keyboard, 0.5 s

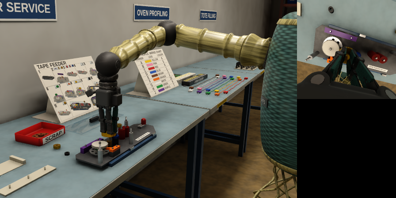R -136 389 1060, 0 100 0, 49 0 87, 13. Base. Camera 488, 0 25 97, 100 -2 0

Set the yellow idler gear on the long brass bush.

> d1 f4 x5
